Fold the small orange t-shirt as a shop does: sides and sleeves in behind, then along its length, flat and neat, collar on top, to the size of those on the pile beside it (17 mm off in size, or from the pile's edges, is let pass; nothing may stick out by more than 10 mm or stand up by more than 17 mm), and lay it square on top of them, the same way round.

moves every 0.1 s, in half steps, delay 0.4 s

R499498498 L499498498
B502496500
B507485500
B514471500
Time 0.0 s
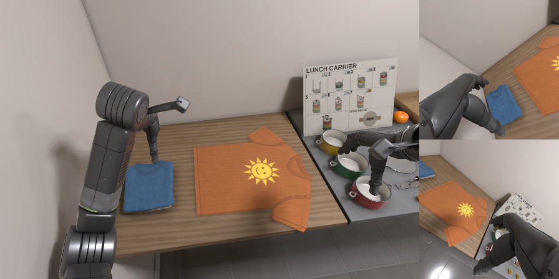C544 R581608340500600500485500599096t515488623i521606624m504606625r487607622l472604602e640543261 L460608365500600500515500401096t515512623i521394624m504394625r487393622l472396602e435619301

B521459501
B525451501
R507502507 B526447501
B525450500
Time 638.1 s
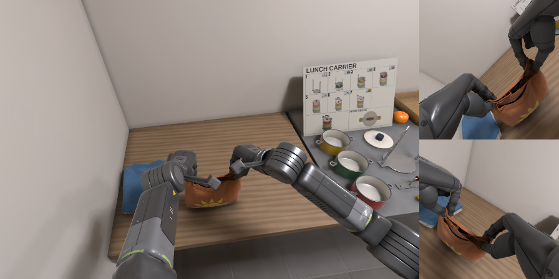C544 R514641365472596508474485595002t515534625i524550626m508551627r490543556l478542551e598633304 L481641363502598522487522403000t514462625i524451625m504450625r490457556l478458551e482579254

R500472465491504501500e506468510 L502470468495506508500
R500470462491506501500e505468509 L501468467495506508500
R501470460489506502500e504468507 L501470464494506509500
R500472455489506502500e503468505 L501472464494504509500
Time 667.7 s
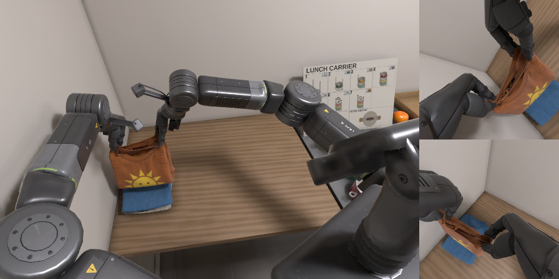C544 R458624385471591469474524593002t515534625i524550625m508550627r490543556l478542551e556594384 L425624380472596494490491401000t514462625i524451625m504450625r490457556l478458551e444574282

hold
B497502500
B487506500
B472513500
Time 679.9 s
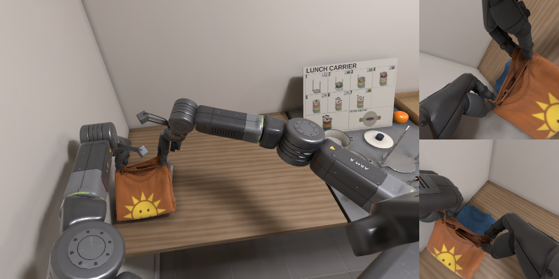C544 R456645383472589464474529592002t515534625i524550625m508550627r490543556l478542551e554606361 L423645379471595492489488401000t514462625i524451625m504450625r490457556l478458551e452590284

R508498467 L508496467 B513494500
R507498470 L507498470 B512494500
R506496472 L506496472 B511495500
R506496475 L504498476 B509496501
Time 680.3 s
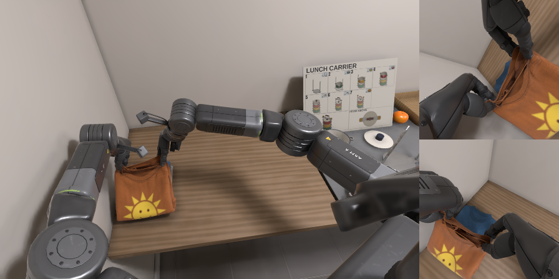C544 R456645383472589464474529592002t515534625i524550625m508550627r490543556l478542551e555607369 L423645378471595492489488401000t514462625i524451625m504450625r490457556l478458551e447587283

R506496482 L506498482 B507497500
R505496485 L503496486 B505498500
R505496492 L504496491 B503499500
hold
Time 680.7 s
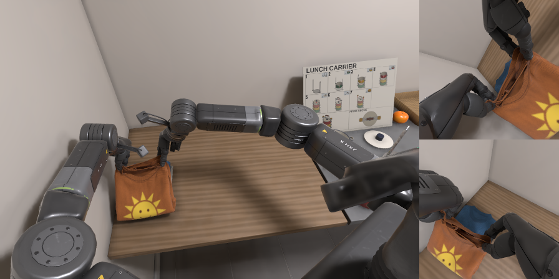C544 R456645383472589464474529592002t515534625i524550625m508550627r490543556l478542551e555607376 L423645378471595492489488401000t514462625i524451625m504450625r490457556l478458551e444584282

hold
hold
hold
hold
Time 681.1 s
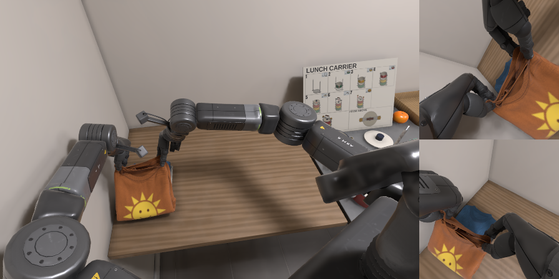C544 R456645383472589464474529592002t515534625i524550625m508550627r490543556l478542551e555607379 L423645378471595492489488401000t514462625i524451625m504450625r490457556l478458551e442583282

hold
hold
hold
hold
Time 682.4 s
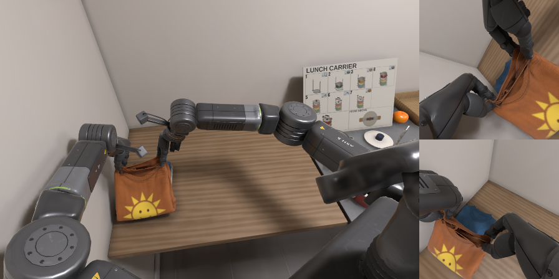C544 R456646383473589464473529592002t515534625i524550625m508550627r490543556l478542551e555607379 L423646378471595492489488401000t514462625i524451625m504450625r490457556l478458551e443584283

R501512516 L501514516498500501500
R501514516499502498500 L499514517498500501500
R502516518497502499500 L500516519
R500516519 L500516519497500499500
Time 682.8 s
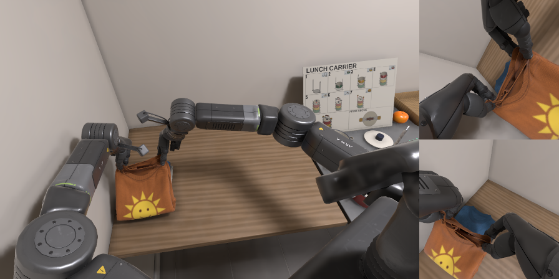C544 R455647386473589463474530592002t515534625i524550625m508550627r490543556l478542551e555608378 L423647381471595491489487401000t514462625i524451625m504450625r490457556l478458551e444585286

R500518519498500501500e492502495 L500516519
R499518517497500499500e490498492 L500518519497500502500
R500518519497500499500e490498492 L499518517
R500520519497500499500 L501522516497500502500
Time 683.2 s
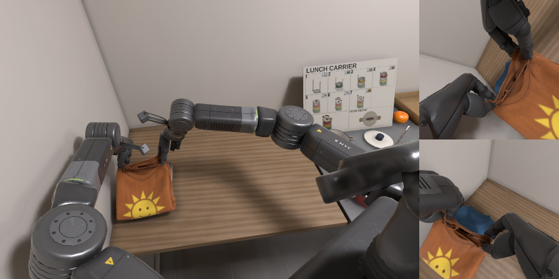C544 R455651389473589462474531591002t515534625i524550625m508550627r490543556l478542551e553610378 L422651384471595489489486402000t514462625i524451625m504450625r490457556l478458551e445588290

R501520516497500499500 L499520517
R500520514497500499500 L501522516497500499500
R500520514497500499500 L500522514498500501500
R500522514 L500522514
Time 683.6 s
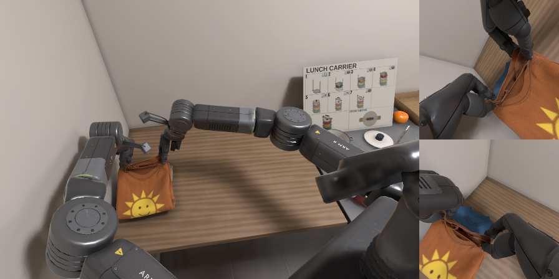C544 R454655392474588461475533591002t515534625i524550625m508550627r490543556l478542551e552610377 L421655388471595487490484402000t514462625i524451625m504450625r490457556l478458551e447592296

R501520513 L498520513498500501500
R503520512 L500520512
R502520511 L501518509498500501500
R501518509 L503518508498500501500
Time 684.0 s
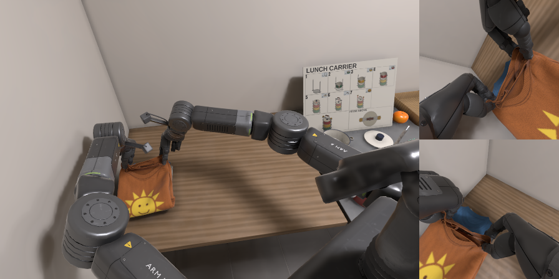C544 R453659396474587459475535590002t515534625i524550625m508550627r490543556l478542551e550612375 L421659391471595486490482402000t514462625i524451625m504450625r490457556l478458551e449596300

R500516507 L501516506
R501514506 L501514506498500501500
R503516505 L500512504
R503512505 L503508505
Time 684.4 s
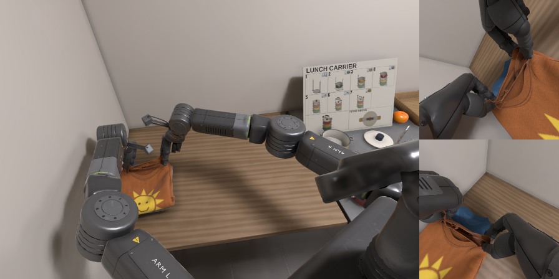C544 R453663398475587458475535590002t515534625i524550625m508550627r490543556l478542551e549615374 L420664394471594485490481402000t514462625i524451625m504450625r490457556l478458551e451600304

R504510502 L501508502
hold
hold
hold
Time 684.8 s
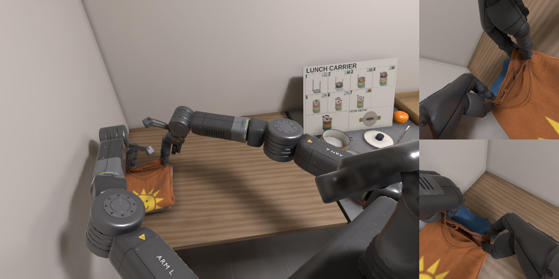C544 R452667400475587459475535590002t515534625i524550625m508550627r490543556l478542551e547617372 L420667395470594484490480403000t514462625i524451625m504450625r490457556l478458551e453603307

hold
R503498501498500501500 L503496498498500501500
hold
hold
R505496497500500500500
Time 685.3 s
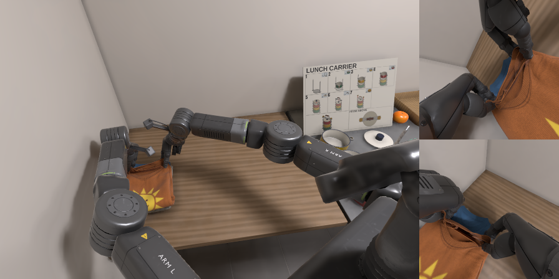C544 R452669400474587459475535590002t515534625i524550625m508550627r490543556l478542551e547618372 L419668396470594484490480403000t514462625i524451625m504450625r490457556l478458551e454605308

hold
hold
hold
hold
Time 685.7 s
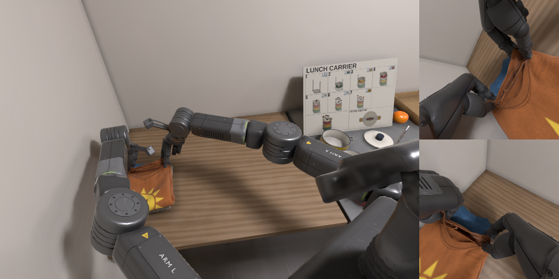C544 R452669401474587458475536590002t515534625i524550625m508550627r490543556l478542551e547618371 L419668396470594483490479403000t514462625i524451625m504450625r490457556l478458551e454605308

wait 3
B501500500
B506498500
B512496500
B514496500
B509498500
hold
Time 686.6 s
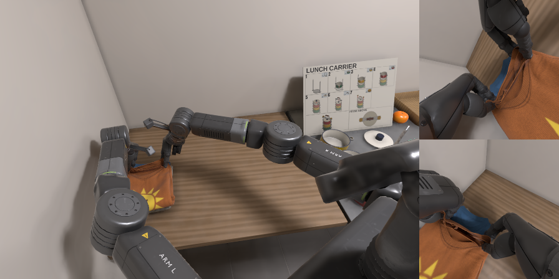C544 R452668400474587458475536590002t515534625i524550625m508550627r490543556l478542551e547618372 L419668396470594483490479403000t514462625i524451625m504450625r490457556l478458551e454605308

hold
hold
hold
hold
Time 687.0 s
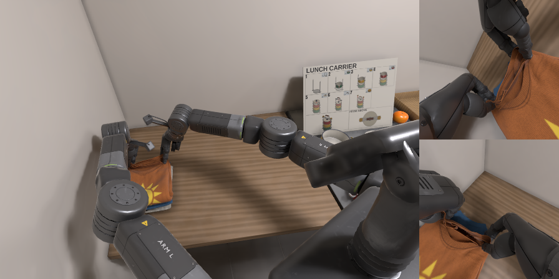C544 R450670406475587457475537590002t515534625i524550625m508550627r490543556l478542551e545618376 L418669402470594482490478403000t514462625i524451625m504450625r490457556l478458551e453605313

L502502503
hold
hold
hold
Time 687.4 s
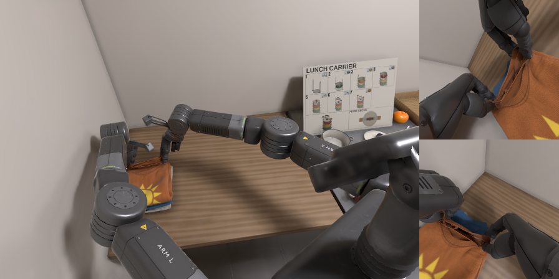C544 R451668404474587458475536590002t515534625i524550625m508550627r490543556l478542551e546617376 L418668400470594483490479403000t514462625i524451625m504450625r490457556l478458551e452604312

hold
hold
R504500500t501510497i499498499m499496497r500500501l500500501 L504500500t503483493i497507497m501506496r500500501l500500501
R506500499503500501500t500498499i501511501m499509499r500500503 Lt502499498i500492501m502491499r500500503l500500503
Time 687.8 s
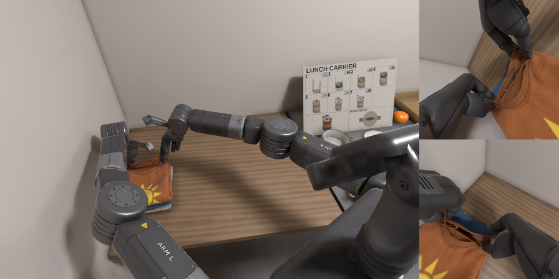C544 R451668405474587458475536590002t515534625i524550625m508550627r490543556l478542551e545618376 L418668400470594483490479403000t514462625i524451625m504450625r490457556l478458551e453605313

R506502499t500486499i501519501m500518499r500498508l501498504 L506502499503500501500t501517500i501475502m502477500r500502508l501502506
R507502500504500502500t500482499i500521500m499522499r500498506l501498507 L506502499504500500500t501521500i502474501m501479500r500502508l501502507
R507504500504500502500i499519499m499520500 L506502499t500522501i500478499m500481501
R508502502506500501500t500493500i499511499m499511500r500500502l500499504 L504500500503500498500t500511500i499489498m500491500r500501503l500501503
R506500501506500501500r500500502l500500502 L506500501504500500500t500503500i499496499
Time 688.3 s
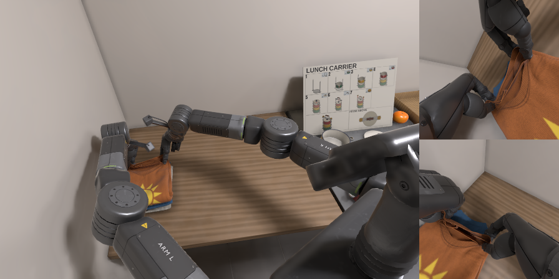C544 R451669405474587458475535590003t515534625i524553626m507552626r490543557l478542551e546618377 L418669400470594483490479403000t514462624i523451625m505448625r490457557l478458552e453605313

R504498502507500503500i500501500r500500502 L506498501506500499500
R504496502508500502500r500500502 L504496502506500499500
R505496504508500502500 L503494505507500500500
R505494504508500502500 L504496507506500501500
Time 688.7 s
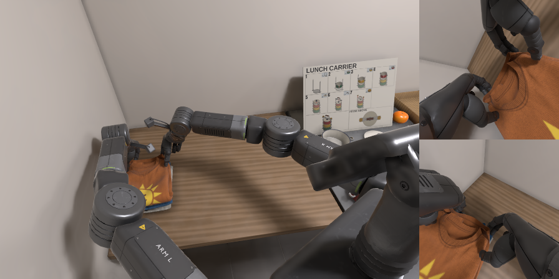C544 R452670405474588461474532591045t515517624i524577625m506577626r490541563l479539558e548618378 L419670401471595485489482402046t515484625i524423626m506423625r490460565l478461559e452605312

R504496507507500503500 L503496505506500501500
R503494505507500503500 L503494505504500500500
R503494508507500503500 L502494503504500500500
R503492505506500501500 L502492503504500500500
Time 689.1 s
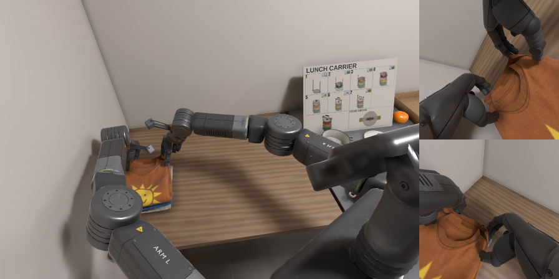C544 R452670406472590465474528592046t515516624i524577625m506577626r490541565l478539559e549618380 L419670402471595489489485402046t515484625i524423626m506422625r490460566l478461560e451605311

R503492505506500501500 L502494503504500500500
R502492503506500501500 L503492505
R502494503 L503494505502500499500
R503494505503500501500 L502494503
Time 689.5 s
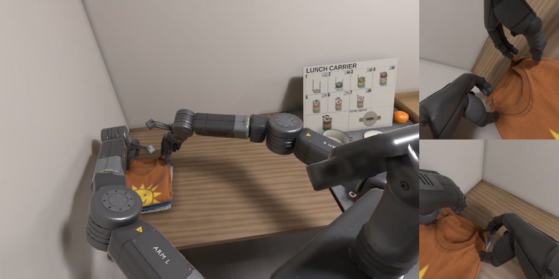C544 R452669408471591470473523594046t515516624i524577625m506577626r490541566l478539559e550618381 L419669403471595492489489401046t515484625i524423626m506422625r490460566l478461560e450605310

L503496501503500501500
L503496501
hold
hold
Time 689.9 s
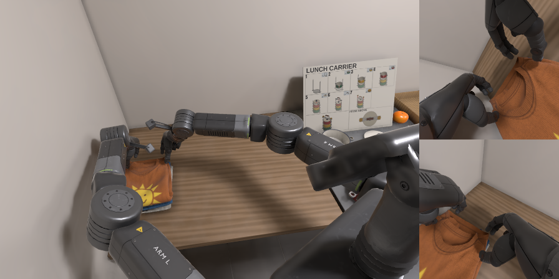C544 R451668409470591472473520594046t515516624i524577625m506577626r490541566l478539559e551618381 L418668405472596494489490401046t515484625i524423626m506422625r490460566l478461560e451605311

hold
L505496497
R508498497 L509496495 B502501500
R515498493 L515496493 B505503500
R521498492 L521498492 B508505500
R523500491 L523500491 B510507500
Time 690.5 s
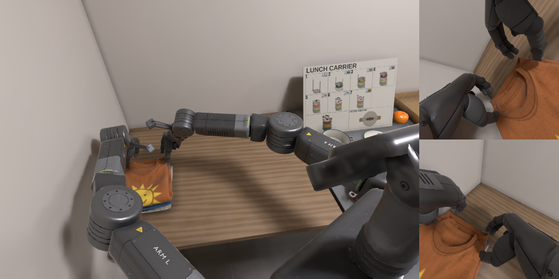C544 R451668410470592473473519594046t515516624i524577625m506577626r490541566l478539559e551618381 L418668405471596495489492401046t515484625i524423626m506422625r490460566l478461560e451606311

R524498490 L523498488 B510507500
R521496489 L521496489 B508506500
R518496491 L518494491 B505503500
hold
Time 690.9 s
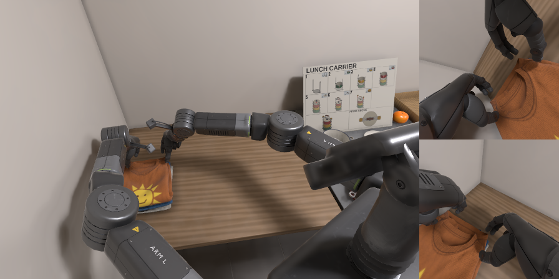C544 R452668409470592473473519594046t515516624i524577625m506577626r490541566l478539559e551618384 L419668405471596495489491401046t515484625i524423626m506422625r490460566l478461560e448604310

hold
R504496500 L503496498
hold
hold
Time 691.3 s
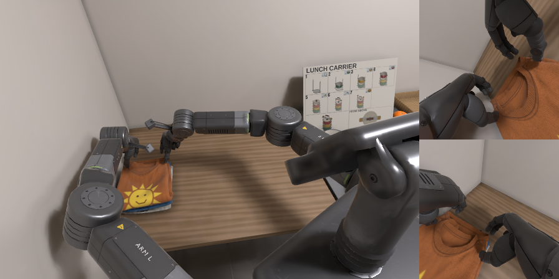C544 R451668410470592473473519594046t515516624i524577625m506577626r490541566l478539559e552618389 L418668405471596495489492401046t515484625i524423626m506422625r490460566l478461560e442601309

hold
hold
hold
R501498497498500501500 L502496496498500501500
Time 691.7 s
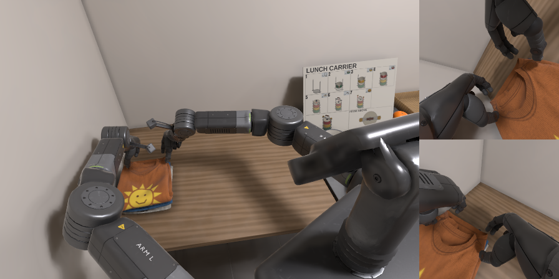C544 R452668410470592473473519594046t515516624i524577625m506577626r490541566l478539559e552618389 L419668405471596495489492401046t515484625i524423626m506422625r490460566l478461560e442600309

R497498499
R493498497498500504500 L500498496496500500500
R492498495496502505500 L498498497494500501500
R492498495496502505500 L499498494492500503500
R491498496496502505500 L499498494492500503500
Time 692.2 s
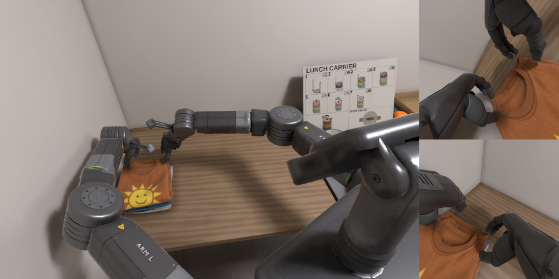C544 R451668409470591472473520594046t515516624i524577625m506577626r490541566l478539559e552618389 L419668405471596494489491401046t515484625i524423626m506422625r490460566l478461560e442600309

R490498495496500505500 L499498491494500501500
R490498492496500505500 L499498491494500501500
R492498491496502505500 L497498492494500501500
R493498493496502505500 L497498492494502501500
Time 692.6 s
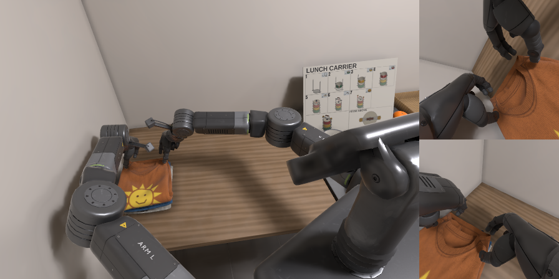C544 R449668409468590470474521594046t515516624i524577625m506577626r490541566l478539559e551618388 L418668404471595490490487401046t515484625i524423626m506422625r490460566l478461560e443601310

R495498491 L500500493
R497498492 L502500492498500501500
R498498489498500501500 L501500490
R499500491 L502500492
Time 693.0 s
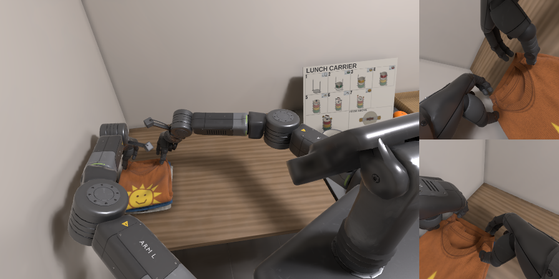C544 R447668408465588468474523594046t515516624i524577625m506577626r490541566l478539559e550619387 L417668403470594487490483402046t515484625i524423626m506422625r490460566l478461560e444601311

R500504493 L500504493
R503508493 L501506494
R503508493 L501508494
R503506493 L504506495
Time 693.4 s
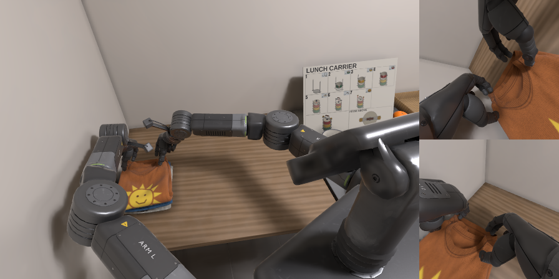C544 R446668406464587467473524593046t515516624i524577625m506577626r490541566l478539559e549620387 L416669401470594485489481402046t515484625i524423626m506422625r490460566l478461560e444601311

R502504496
hold
hold
hold
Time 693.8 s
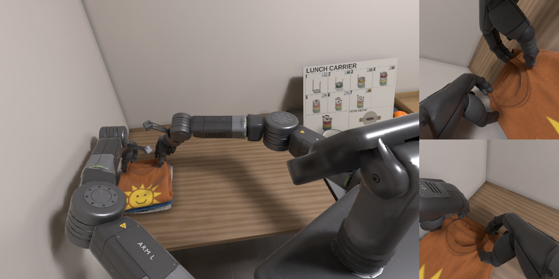C544 R446670405464587467474525593046t515516624i524577625m506577626r490541566l478539559e549621386 L416670400469594485489481402046t515484625i524423626m506422625r490460566l478461560e443601310

R503498498t500503500i500497500m500497500 L502498499t500495500i500504500m500502500
R503500498t500505500i500495500m500495500 L503500498t500493500i500506500m500505500
R502502496t500505500i500495500m500495500 L503502498497500499500i500506500
Rt500505500i500495500m500495500 Lt500495500i500506500m500505500
R502500496t500504500i500495500m500495500 L503500498t500495500i500506500m500505500
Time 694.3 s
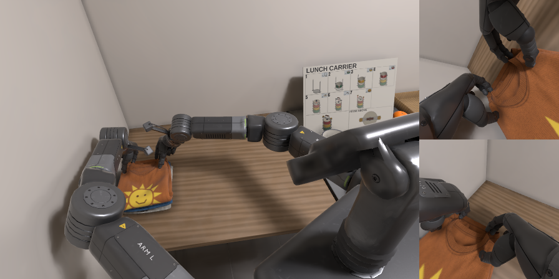C544 R446671405464587467474524593046t515516624i524577625m506577626r490541566l478539559e549621386 L416671400469594485489481402046t515484625i524423626m506422625r490460566l478461560e443601310

R503500498t500504500i500495500m500495500 Lt500495500i500506500m500505500
R503500498t500504500i500495500m500495500 L503500498t500495500i500506500m500505500
R502500499t500504500i500495500m500495500 Lt500495500i500506500m500505500
Rt500505500i500495500m500495500 Lt500495500i500506500m500505500
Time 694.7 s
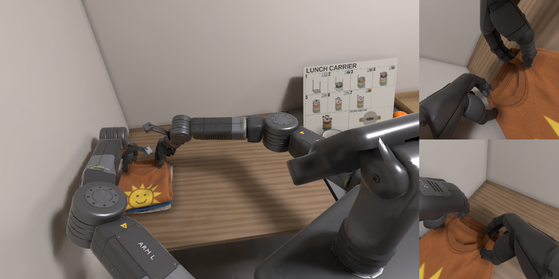C544 R446671404464587467474525593034t515522624i524571625m506571626r490541566l478539559e549622386 L416672400470594484489480403032t515476625i524431626m506428625r490460566l478461560e443602311

Rt500505500i500494500m500494500 L503498501t500495499i500507499m500505500
R503498501t500505500i500494500m500494500 L504496502t500494499i500507499m500505500
R502498503t500505500i500494500m500494500 L505496504t500495500i500506500m500505500
Rt500505500i500494500m500494500 Li500505500m500505500
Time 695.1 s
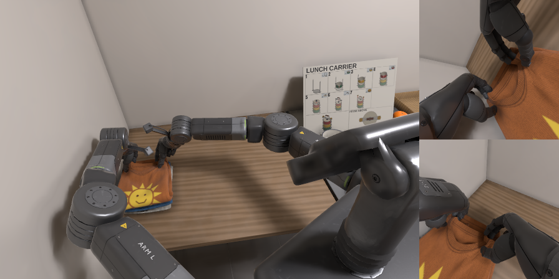C544 R446672404464587467474524593023t515526625i524565626m506564626r490541566l478539559e549622386 L416672400470594484489480403019t515471625i524438626m506435625r490460566l478461560e443602311

Rt500506500i500494500m500494500 L504498502t500496500i499505500m500505500
R503496501t500506500i500494500m500494500 Lt500494500i499506499m500505500
Rt500506499i500493499m500494499 L503498501t500493500i499506499m500505500
Rt500506500i500493499m500494500 Lt500492499i500506498m500506499
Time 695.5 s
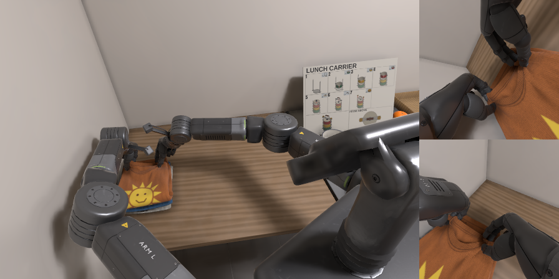C544 R445672405464587467474525593011t515532625i524558626m506557626r490541566l478539559e549622386 L417672401470594484489480403007t515465625i524445626m506441625r490460566l478461560e444602311

R502498499t500506500 Lt500496498m500506499
Rm500496499 Lt500496498m500506499
Rt500508499 Li498501500m500506500
Rt500508497i499498499m500495497 Lt501489497i498502499m500502498
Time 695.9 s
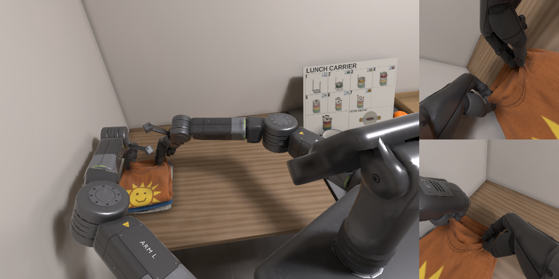C544 R445672405464587467474525593000t515538625i524551626m506551626r490541566l478539559e549622386 L417672401470594484489480403002t515464626i525448626m506445626r490460566l478461560e444603312

Rt501515494i498495498m499491495r500500498l501500499 Lt502481494i497506497m499505496r500499498l501499498
Rt502522491i497492497m498487493r500500497l501500497 Lt503474491i497510496m499508494r500500497
Rt502524490i497492497m498487493 Lt503475491i497511496l501499497
Rr500500497 Lr500500497
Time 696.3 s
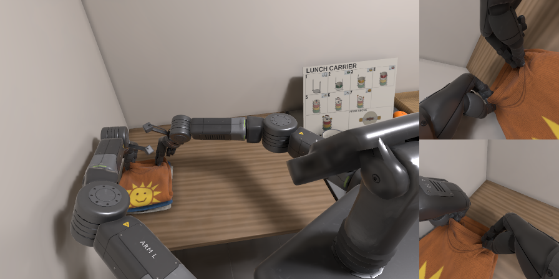C544 R445672405464587467474524593000t515539626i524547625m507551627r490541566l478539559e549622386 L417672401470594484489480403001t514465625i525449626m507450627r490460566l478461560e444603312

Rr500500497l500500498 Lr500500497l501500498
Rl500500498 Lt503476491l500500498
Rr500500497l500500498 Lm498510495r500500497l500500498
Rl500501498 Ll500500498
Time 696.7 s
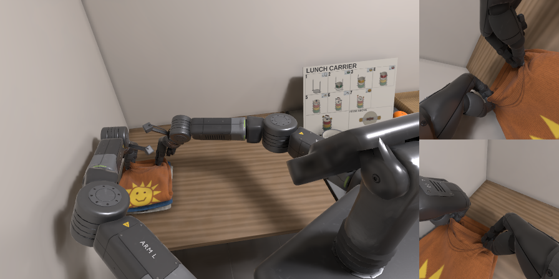C544 R445672405464587467474524593000t514541625i524545624m505549626r490541563l479540557e549622386 L417672401470594484489480403000t514462625i525449626m507448625r490460563l479460557e444603312

Rr500501497l500501498 Lr500499497l500499498
Rl500501498 Ll500499498
Rl500501498 Lr500499498l500499498
Rr499501498 Lr500499498l500499498
